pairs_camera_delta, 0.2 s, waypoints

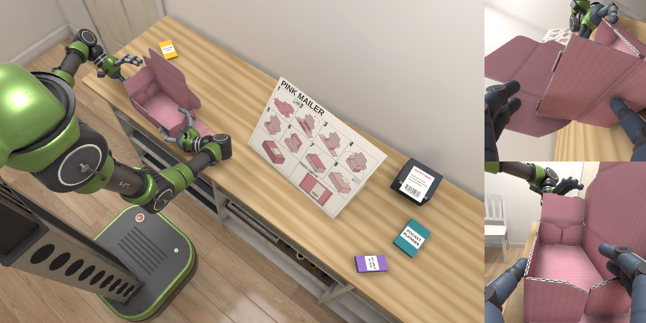R -265 -155 1271, -62 -67 41, 76 -65 9, 88, tips 0 -52 146, 12 48 147, -12 58 146. L -404 -330 1304, 94 34 -10, -17 68 71, 109, tips 0 64 145, 12 -62 147, -12 -62 147. Base. Camera 1117, 0 -47 -88

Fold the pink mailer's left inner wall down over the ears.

R: position x=-1 y=+4 z=+4 rotation rx=-1.5 ry=-1.5 rz=+0.6 grip=-19 thumb thumb_x=+0 thumb_y=+7 thumb_z=+0 index index_x=+0 index_y=-5 index_z=+0 middle middle_x=+0 middle_y=-12 middle_z=+2 | L: position x=-6 y=+11 z=-5 rotation rx=+7.9 ry=+13.4 rz=+1.7 grip=-23 thumb thumb_x=+0 thumb_y=-17 thumb_z=+2 index index_x=+0 index_y=+12 index_z=+2 middle middle_x=+0 middle_y=+12 middle_z=+1 | base forward=+0 left=+0 turn_left=+0.0
